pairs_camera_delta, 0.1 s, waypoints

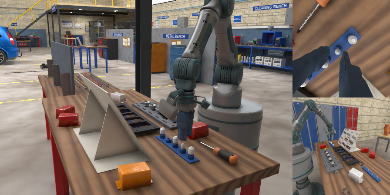R 134 143 902, -2 97 26, -55 21 -81, 27. Base. Camera 1301, 1 -97 -25

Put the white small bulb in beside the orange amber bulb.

position x=+0 y=+32 z=+9 rotation rx=-0.5 ry=+0.0 rz=+0.1 grip=-2 | base forward=+0 left=+0 turn_left=+0.0
